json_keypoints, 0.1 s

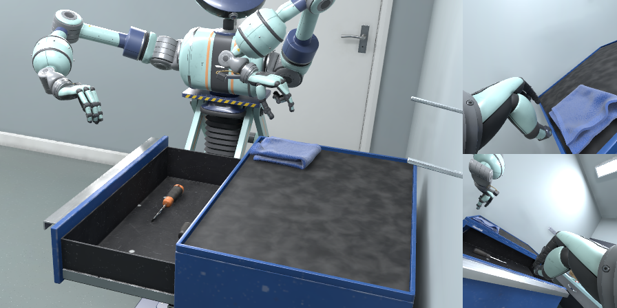R 574 -217 227, 30 64 -71, 31 64 70, 0, tips 15 41 124, 22 51 126, 4 50 125, -12 51 122. L 377 271 262, 11 48 -87, -20 -84 -50, 36, tips 15 -12 124, 15 -82 125, 6 -43 74, -10 -41 66. Camera 1979 574 779, -89 -25 -38, -29 96 6
{"right": {"points": [537.5, -292.9, 312.4, 570.8, -223.0, 220.2, 577.0, -210.3, 234.3], "thumb": [14.9, 41.3, 124.3], "index": [21.5, 51.3, 125.7], "middle": [4.4, 49.6, 125.1], "ring": [-12.3, 50.9, 121.9]}, "left": {"points": [364.5, 213.1, 366.5, 371.5, 247.7, 248.5, 382.9, 294.8, 276.1], "thumb": [15.1, -11.9, 124.3], "index": [15.0, -82.0, 125.3], "middle": [5.7, -43.2, 74.0], "ring": [-9.9, -40.6, 65.9]}}

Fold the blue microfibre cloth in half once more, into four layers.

{"right": {"points": [537.9, -293.4, 312.0, 571.2, -223.5, 219.8, 577.4, -210.7, 233.9], "thumb": [15.0, 45.1, 123.1], "index": [20.3, 48.2, 123.9], "middle": [4.5, 49.6, 124.5], "ring": [-12.3, 51.7, 121.9]}, "left": {"points": [369.0, 231.1, 372.9, 372.6, 253.2, 251.7, 391.3, 301.1, 273.9], "thumb": [15.2, -11.5, 124.3], "index": [15.1, -82.2, 125.3], "middle": [5.7, -43.2, 74.1], "ring": [-9.9, -40.1, 65.5]}}
